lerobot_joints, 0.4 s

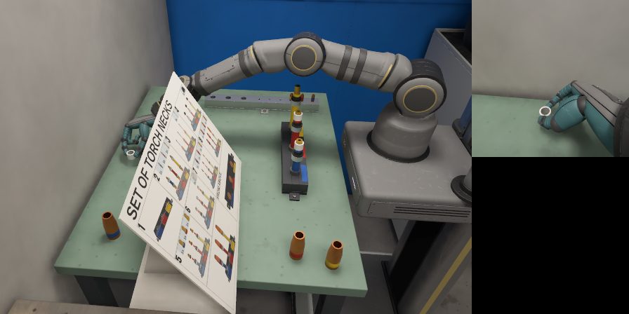R joints 12 72 13 48 55 27 -26, 739 48 37, 17 68 -71, 97 -24 0, 8, tips 13 25 104, 13 53 105, 5 37 57. Torso joints 569. Base. Camera 403 746 627, 7 -76 -64, -100 -9 0
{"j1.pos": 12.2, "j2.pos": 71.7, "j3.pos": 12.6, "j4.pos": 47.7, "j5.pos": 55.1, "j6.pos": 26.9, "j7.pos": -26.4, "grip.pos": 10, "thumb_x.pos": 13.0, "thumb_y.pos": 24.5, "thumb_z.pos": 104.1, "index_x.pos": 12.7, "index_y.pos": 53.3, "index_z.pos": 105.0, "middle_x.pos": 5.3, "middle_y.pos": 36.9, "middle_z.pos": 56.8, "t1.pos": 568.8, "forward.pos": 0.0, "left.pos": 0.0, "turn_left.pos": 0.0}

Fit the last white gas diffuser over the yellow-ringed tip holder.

{"j1.pos": 25.8, "j2.pos": 63.4, "j3.pos": 16.9, "j4.pos": 60.7, "j5.pos": 49.3, "j6.pos": 56.9, "j7.pos": -49.6, "grip.pos": 0, "thumb_x.pos": 13.3, "thumb_y.pos": 31.4, "thumb_z.pos": 102.6, "index_x.pos": 14.1, "index_y.pos": 47.1, "index_z.pos": 103.4, "middle_x.pos": 5.3, "middle_y.pos": 36.9, "middle_z.pos": 55.1, "t1.pos": 569.0, "forward.pos": 0.2, "left.pos": 0.0, "turn_left.pos": 0.0}
